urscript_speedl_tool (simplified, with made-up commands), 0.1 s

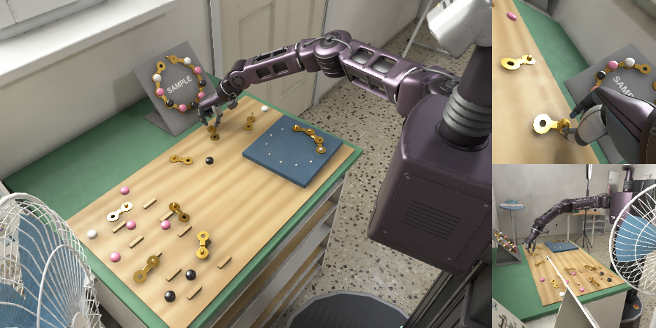R -109 759 921, 1 100 0, -97 1 24, 10, tips 13 24 104, 13 55 106, 5 37 62, -8 33 56, -18 33 50. Base. Camera 793, 0 71 70, 100 0 0

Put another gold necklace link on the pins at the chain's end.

speedl(in_tool([0.000, 0.000, 0.000, 0.00, 0.00, 0.00]), a=5)
rq_move(224)
set_thumb([0.000, 0.000, 0.000])
set_index([0.000, 0.000, 0.000])
set_middle([0.000, 0.000, 0.000])
set_ring([0.000, 0.000, 0.000])
set_little([0.000, 0.000, 0.000])
set_base([0.000, 0.000, 0.00])
